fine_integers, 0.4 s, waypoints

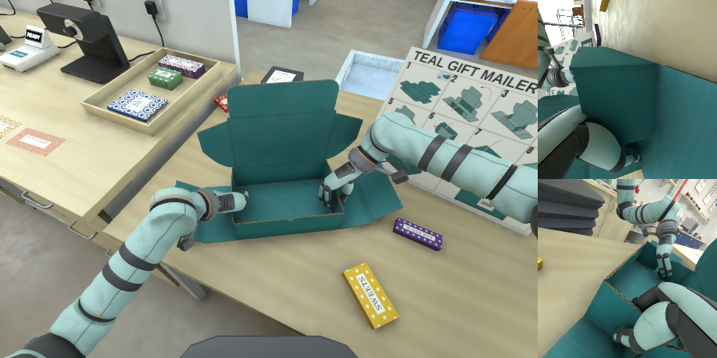R 457 -154 29, -26 -3 -97, -11 99 0, 0, tips 11 31 104, 18 43 105, 4 43 105. L 483 85 21, 67 8 -74, -12 99 0, 0, tips 10 -32 104, 17 -41 104, 1 -43 105. Base. Head 0 45. Camera 144 0 547, 60 0 -80, 0 -100 0
45724,-15425,2865,1637,-28748,223,0,1098,3114,10406,1834,4292,10494,376,4342,10493,48300,8475,2131,-1415,23988,570,0,1048,-3232,10400,1736,-4125,10440,126,-4265,10490,0,0,0,5,7803

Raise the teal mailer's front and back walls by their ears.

45656,-15525,2554,1744,-28754,273,844,1169,2488,10406,1806,5064,10495,361,5048,10488,48311,8443,1511,-1444,23818,607,0,1764,-6285,8803,1561,-2316,9417,450,-3237,9969,4,-1,-1,8,7799
